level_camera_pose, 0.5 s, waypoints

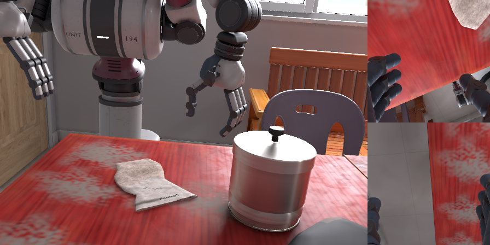R -322 142 595, 0 100 0, 100 0 -6, 126, tips 0 -75 145, 23 74 147, 0 74 147, -23 74 147. L 76 215 707, -13 98 15, -86 -19 47, 78, tips 0 51 145, 23 -45 147, 0 -45 147, -23 -45 147. Camera 1076, 2 31 95, 100 -7 0
R419536399500600500600500494126t500500500i500500500m500500500r500500500 L519554427487598515414481547078t500500500i500500500m500500500r500500500

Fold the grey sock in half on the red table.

L495564411493600507432490573058t500482499i500509499m500509499r500509500
